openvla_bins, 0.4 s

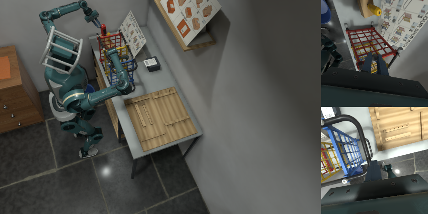R -303 -272 1822, 11 47 87, 38 79 -48, 0. L -522 -689 2047, 45 59 67, 88 -42 -23, 15. Base. Camera 1854, 14 -49 -86

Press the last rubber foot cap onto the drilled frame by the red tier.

113 93 149 139 125 124 1 108 140 136 74 126 130 27 128 128 128
